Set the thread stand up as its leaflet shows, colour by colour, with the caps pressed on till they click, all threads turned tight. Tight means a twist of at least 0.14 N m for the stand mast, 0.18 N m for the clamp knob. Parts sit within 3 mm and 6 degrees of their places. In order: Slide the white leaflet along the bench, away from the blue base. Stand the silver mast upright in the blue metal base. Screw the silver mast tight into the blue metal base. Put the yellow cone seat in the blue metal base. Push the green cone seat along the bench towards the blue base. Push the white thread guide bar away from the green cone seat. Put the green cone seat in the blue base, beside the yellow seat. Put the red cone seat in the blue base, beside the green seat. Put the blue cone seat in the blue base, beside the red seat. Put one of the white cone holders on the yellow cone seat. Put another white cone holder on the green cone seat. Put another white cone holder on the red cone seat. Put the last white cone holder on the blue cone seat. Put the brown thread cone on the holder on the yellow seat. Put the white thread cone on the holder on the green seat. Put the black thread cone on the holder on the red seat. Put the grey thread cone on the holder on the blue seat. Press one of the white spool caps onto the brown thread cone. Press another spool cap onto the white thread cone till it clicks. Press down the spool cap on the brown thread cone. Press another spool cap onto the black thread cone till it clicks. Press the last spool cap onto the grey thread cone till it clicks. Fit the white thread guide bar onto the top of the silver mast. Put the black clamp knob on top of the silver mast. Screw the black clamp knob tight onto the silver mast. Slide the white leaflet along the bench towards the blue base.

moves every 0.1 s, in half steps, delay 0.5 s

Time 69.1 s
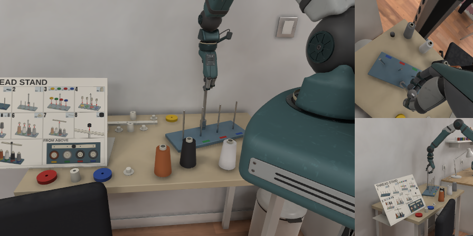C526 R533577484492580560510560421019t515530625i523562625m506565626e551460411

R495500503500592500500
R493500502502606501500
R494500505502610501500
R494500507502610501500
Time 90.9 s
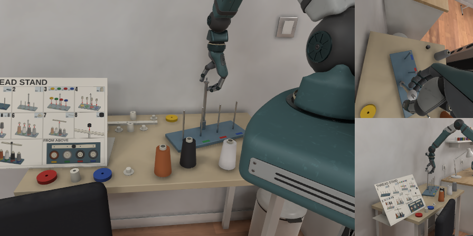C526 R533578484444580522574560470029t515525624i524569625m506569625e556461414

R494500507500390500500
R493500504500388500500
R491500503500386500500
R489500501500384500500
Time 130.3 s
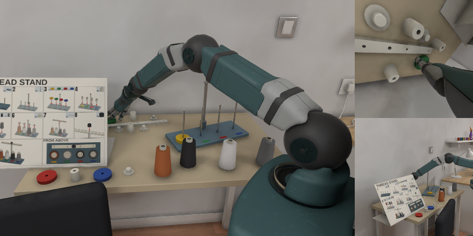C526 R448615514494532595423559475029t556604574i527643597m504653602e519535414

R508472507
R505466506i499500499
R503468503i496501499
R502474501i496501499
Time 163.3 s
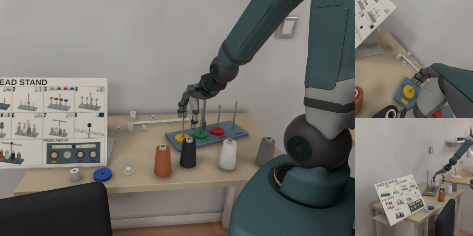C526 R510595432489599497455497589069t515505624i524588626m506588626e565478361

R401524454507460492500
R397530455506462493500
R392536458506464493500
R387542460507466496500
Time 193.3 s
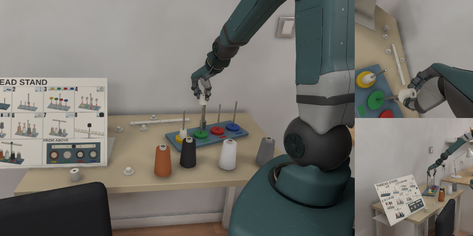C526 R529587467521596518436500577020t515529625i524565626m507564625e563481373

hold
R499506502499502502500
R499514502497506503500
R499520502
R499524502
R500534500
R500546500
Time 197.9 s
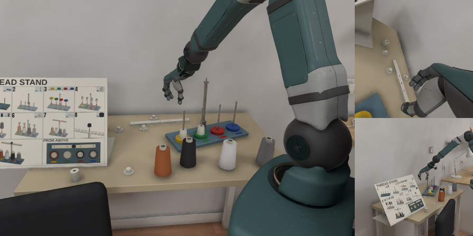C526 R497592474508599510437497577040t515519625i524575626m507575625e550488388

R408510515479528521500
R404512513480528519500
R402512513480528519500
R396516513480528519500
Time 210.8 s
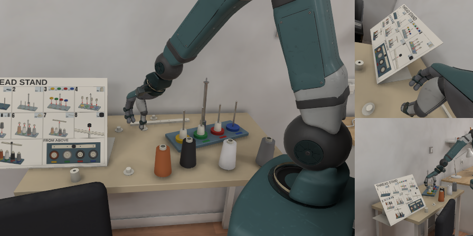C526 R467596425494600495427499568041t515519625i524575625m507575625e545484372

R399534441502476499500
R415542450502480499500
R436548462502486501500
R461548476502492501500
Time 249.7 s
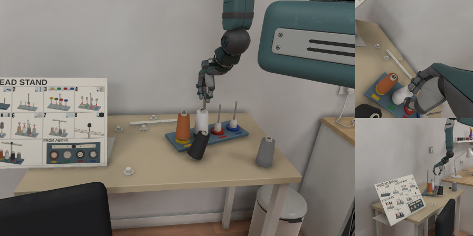C526 R530579451500600500465500594019t515530624i524564625m506564625e544439424

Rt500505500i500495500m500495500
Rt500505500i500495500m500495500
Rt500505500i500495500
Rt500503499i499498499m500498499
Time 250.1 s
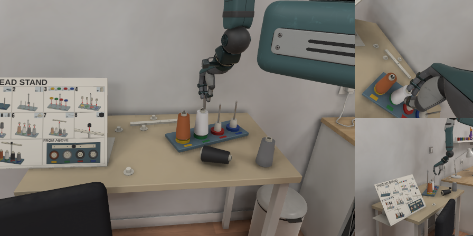C526 R530580451500600500465500594009t515534624i524559625m506557625e544439424

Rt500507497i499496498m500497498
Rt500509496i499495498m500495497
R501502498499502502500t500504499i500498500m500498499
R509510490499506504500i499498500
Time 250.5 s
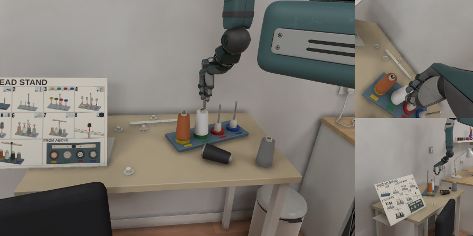C526 R530580451500600500465500594000t515540625i524553626m506551626e544439424

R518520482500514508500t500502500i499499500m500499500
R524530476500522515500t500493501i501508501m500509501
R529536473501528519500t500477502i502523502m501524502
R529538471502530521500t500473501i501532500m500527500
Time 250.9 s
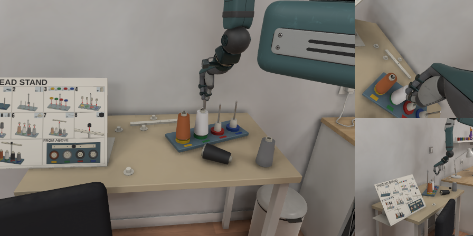C526 R530580451500600500465500594000t515543624i524551625m507550625e544439424

R529536473502532521500t500474499i500524499m499525499
R528532475501532523500i498514498m499515499
R528532475501532523500
R528532475501532523500
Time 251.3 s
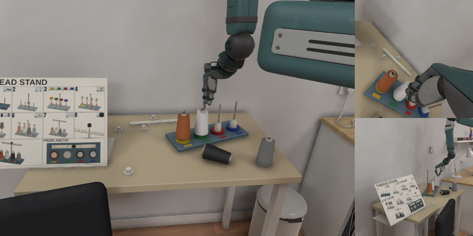C526 R533584447492600500476498597001t515539625i524555626m507555626e545446428

R526532474501530523500i500501500
R527534472501530523500
R529536473501530523500
R529538471503532524500
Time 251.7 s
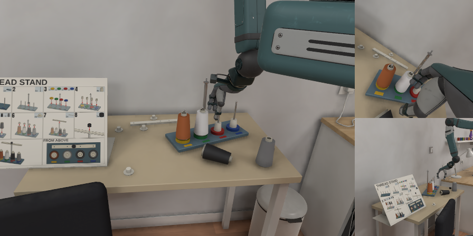C526 R538591442477597505499495600058t515510625i524583626m506584626e548458432

R530542469503530524500
R527552471503526520500
R524560474502520515500
R515554484502512509500
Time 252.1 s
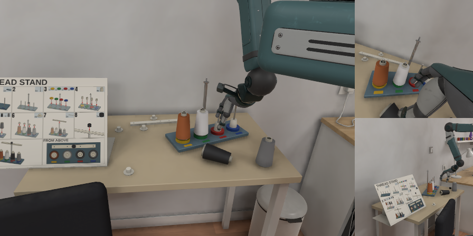C526 R543598437463592512522496598062t515508624i524585625m506585626e552472435

R509540492
R504520499
R502508499
hold
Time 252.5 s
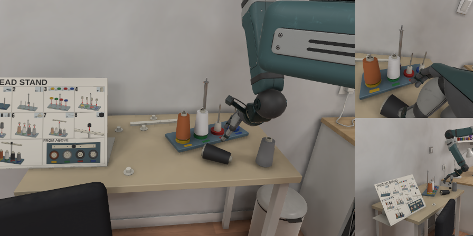C526 R548607431452585522541499591062t515508624i524585626m506585626e556490435

hold
hold
R490508505500498500500
R480520511500494500500
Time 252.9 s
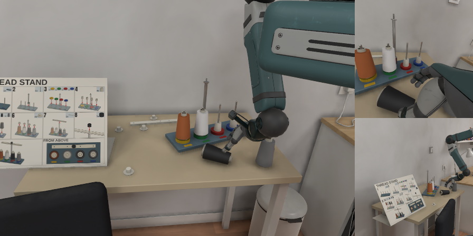C526 R549614430451584524544500590062t515508624i524585626m506585626e557496434

R475532514500492500500
R476538512498492499500
R486538506
R495534503
R501526498
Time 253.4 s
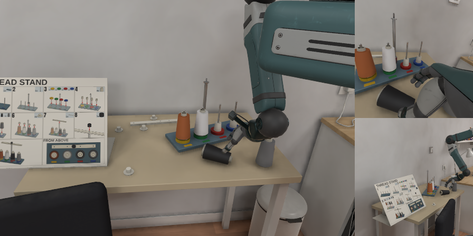C526 R548615430451584524543500590062t515508624i524585626m506585626e556497433

R500520500
R500512500
hold
hold
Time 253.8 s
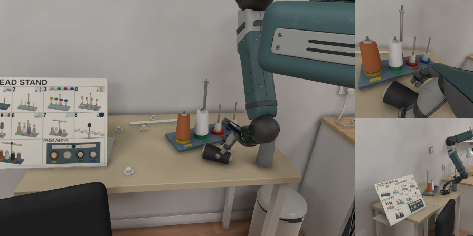C526 R544623432450584521539500592062t515508624i524585626m506585626e553502431

Rt500505500i500495500m500495500
hold
Rt500501500i500500499m500499500
Rt500505500i500499500m500498499
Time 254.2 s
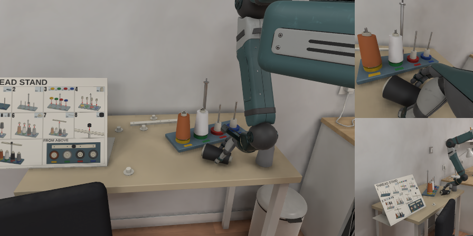C526 R544626432450584521539500592062t515508624i524585626m506585626e553504431

Rt500504500i500495500m500495500
Rt500504500i500495500m500495500
Rt500504500i500495500m500495500
Rt500504500i500495500m500495500
Rt500504500m500495500
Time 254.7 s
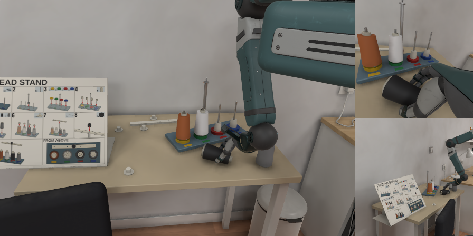C526 R544626432450584521539500592055t515512624i524582625m506582625e553504431

Rt500499500i500501500m500495500
Rt500503500i500499500m500499500
Rt500508499i499497500m500498499
Rt500513498i499495499m500497498
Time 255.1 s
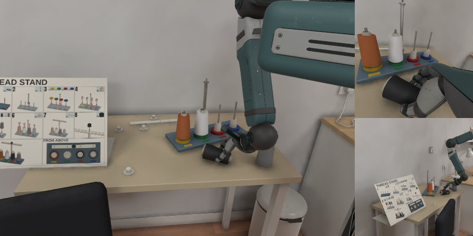C526 R544626432450584521539500592044t515517624i524576625m506575625e553504431

Rt500511498
Rt501511498i500494499m500494498
Rm500494499
hold
R500500500502500501500
R501502498503504505500
R501502498505508510500
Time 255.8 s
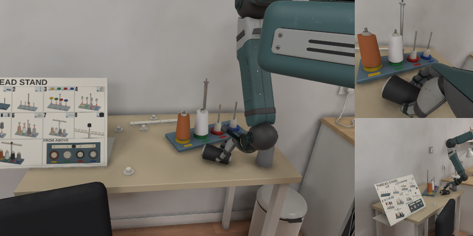C526 R544626432450584521539500592041t515518624i524575625m506574625e553504431

R501504496508512517500
R502504499509514519500
R503504497508512517500
R502502499507508512500
hold
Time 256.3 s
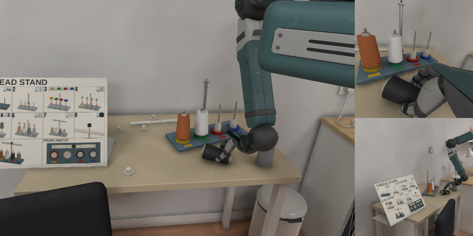C526 R544626432448582524542500591041t516518624i524575625m506573625e554506430

hold
hold
hold
R500494500497498495500
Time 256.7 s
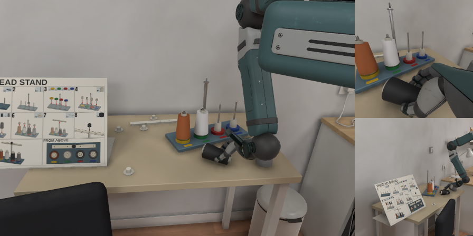C526 R544627432441574533549500587041t516518624i524574625m507573625e554511428

R499486502495494490500
R497480503494490486500
R497476503492488483500
R497476503491486481500
R497476503489482480500
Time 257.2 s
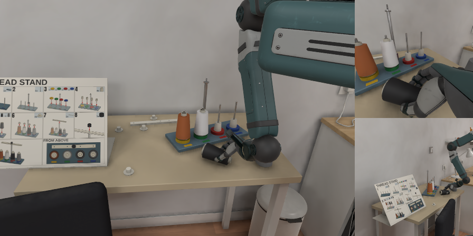C526 R544626432442574533549500587041t516518624i524574625m507573625e555511428

R495480503490478476500
R495484503491476474500
R495486503493474475500
R495486503495474476500
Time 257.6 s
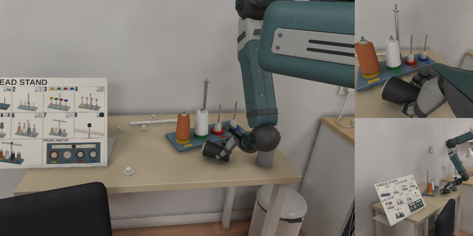C526 R545622432448582524542500591041t516518624i524574625m506573625e554502431

R494488505495472476500
R495490503495472476500
R495490503497472476500
R496490501498470479500
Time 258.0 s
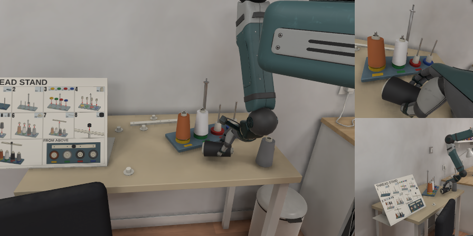C526 R544619432461591511526500597041t516518624i524574625m506573625e552492434

R494492500500470479500
R494492500500470479500
R496492501502470480500
R496492501504468480500
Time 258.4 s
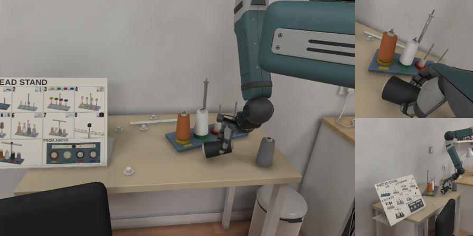C526 R544617432476597502506500600041t516518624i524574625m506573625e550485434

R496494499506468481500
R494494498506468481500
R494496498506468481500
R496496499508468481500
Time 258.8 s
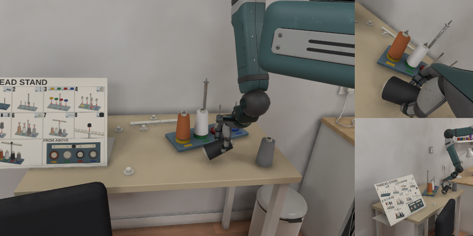C526 R544616432491600498485500599041t516518624i524574625m506573625e548481434

R497496497509470482500
R497496497509470482500
R497498495511470483500
R497498495513470483500
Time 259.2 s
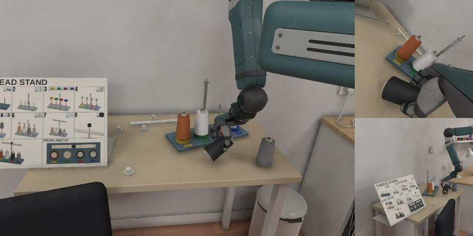C526 R543615432506600502463500593041t516518624i524574625m506574625e546479434

R497498495513470483500
R497498497516470482500
R497498497518470482500
R497498495517472484500
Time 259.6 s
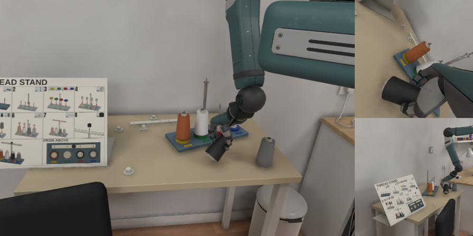C526 R543614432517598512444500583041t516518624i524574625m506574625e544479433

R500498494519474485500
R499500496522474483500
R500502494523474484500
R499502496523476484500
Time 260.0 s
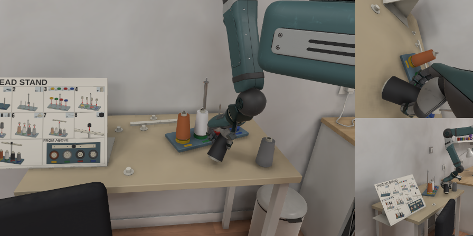C526 R543614432525593527427500569041t516518624i524574625m506574625e541482432

R500502494525478486500
R500504494527480487500
R502504494524482488500
R501504496522486490500
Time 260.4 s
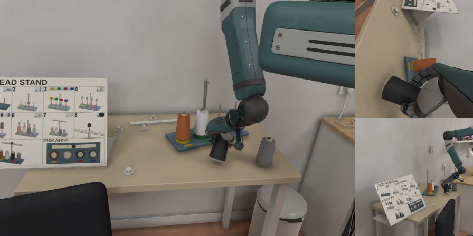C526 R543613432529584546416500554041t516518624i524574625m506574625e540487431

R501504498517490492500
R501504498512492495500
hold
R501500498
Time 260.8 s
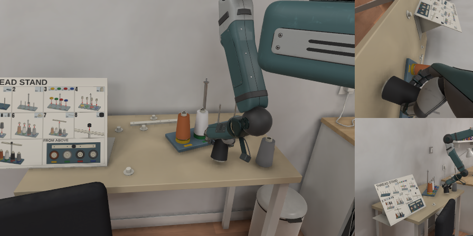C526 R543614431529572564409500541041t516518624i524574625m506573625e539496428

R500498500500500500500
hold
hold
hold
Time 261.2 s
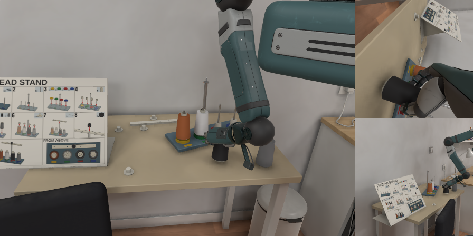C526 R543614431528564571407500536041t516518624i524574625m506573625e539500427

R500506500
R500512500
R500514500
R500512500
R501508498
hold
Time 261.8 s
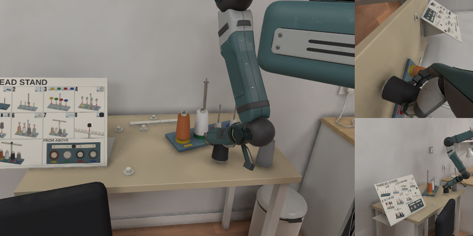C526 R543614431528564571407500536041t516518624i524574625m506573625e539501427

hold
hold
R499502502t500506499i500497499m500497499
Rt501500500i500500501m500499500
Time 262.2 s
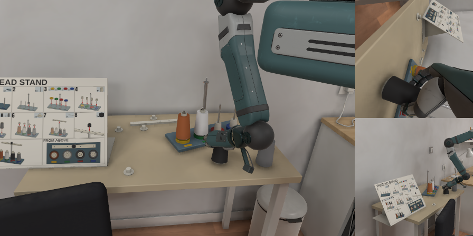C526 R543617431528564571407500536041t515518624i524574625m506573625e539503426

Rt500498500i500502500m500502500
Rt500496500i500504500m500505500
Rt500490500i500511500m500512500
R500500500i500509500
Rt500495500
Rm500502500
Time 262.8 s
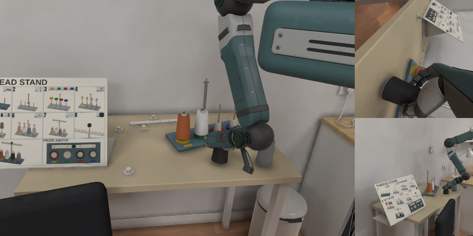C526 R543617431528564571407500536043t515516624i524575626m506574625e539503426

hold
hold
hold
R500484500
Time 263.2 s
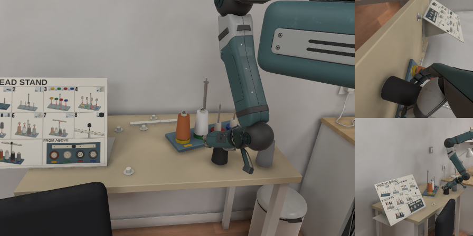C526 R543617431528564571407500536063t515508624i524585626m506585625e539503426

R500468500
R500456500
R500454500
R500458500
R500466500
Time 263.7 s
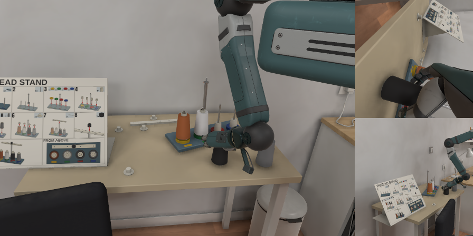C526 R543616431528564571407500536063t515508624i524585625m506586625e539502427

R500480500
hold
hold
R502500501
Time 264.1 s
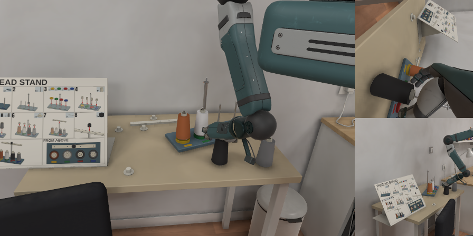C526 R543607431528565571407500536063t515508624i524585625m506586625e538494428

hold
hold
R500490500496504505500
R499478502491508510500
R499474502485514514500
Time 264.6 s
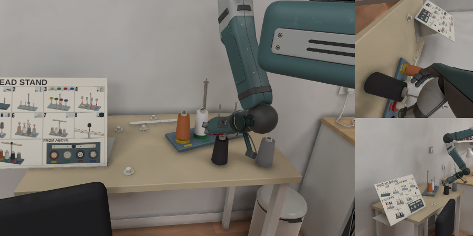C526 R543604431528564571407500536063t515508624i524585625m506586625e538492429

R501474502482518518500t500502500
R501478502480520519500t500506500i500498500m500498500
R501482504479522521500t500501500i499500500m500499500
R501486504479524521500t500504500i500498500m500497500
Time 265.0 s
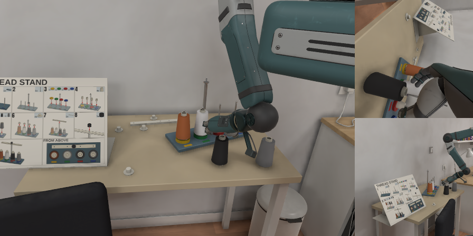C526 R543602431527567569408498539063t515508624i524585625m506586625e538489430

R501486504479524521500t500499500m500499500
R501486502479526521500
R501488502479526521500
R501488504480526519500
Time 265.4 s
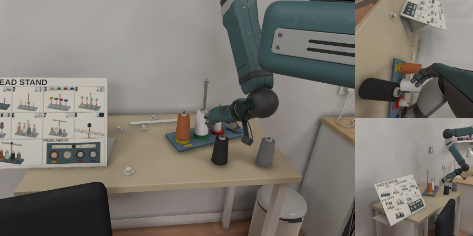C526 R543598431526579555415493552058t515511624i524585625m506585625e539480431

R501488504480526519500
R503490503480528519500
R503490503480528517500
R503488503482528518500
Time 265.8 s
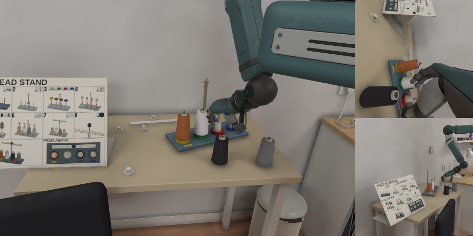C526 R543596431522590538427489567058t515511624i524583625m506583625e541471432

R501488502482528518500
R501492502482528518500
R501494502483528516500
R503504503486524513500
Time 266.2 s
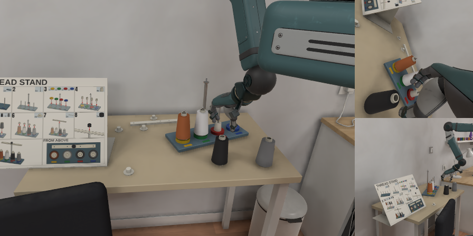C526 R543594431515597521443491581058t515511624i524583625m506584625e544464432

R503512503488520511500
R502524501492514506500
R500528500497506503500
R500520500499502502500
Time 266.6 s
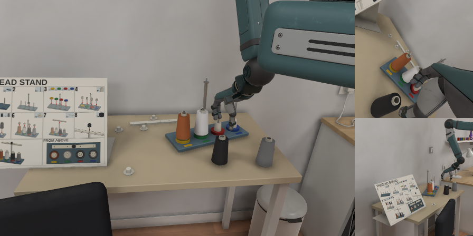C526 R543593431505600506461496592058t515511624i524583625m506584625e546458432

R500508500
hold
hold
hold
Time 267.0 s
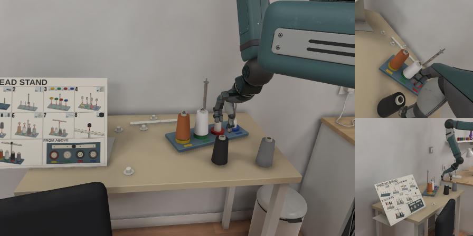C526 R543597431500600500471500596058t515511624i524583625m506584625e547461432

R501520498
R501542498
R501552498
R500550500t500505500i500495500m500495500
R501542498
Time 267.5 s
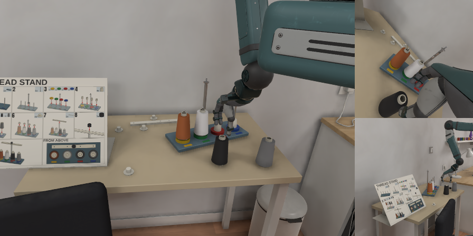C526 R543598431500600500471500596058t515511624i524583625m506584625e547462433

R501530498t500505500i500495500m500495500
R500516500t500500501i500499500m500499500
Rt500504500i500498500m500498500
Rt500502500i500498500m500498500
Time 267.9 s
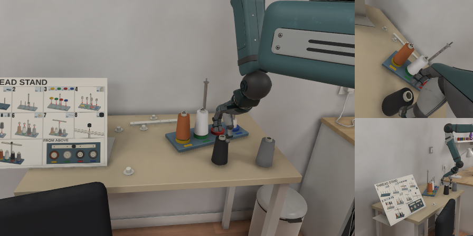C526 R543607431500600500471500596056t515511624i524582625m506583625e546472434

Rt500504499
Rt500504500i500495500m500495500
Rt500504500i500495500m500495500
Rt500504500i500495500m500495500
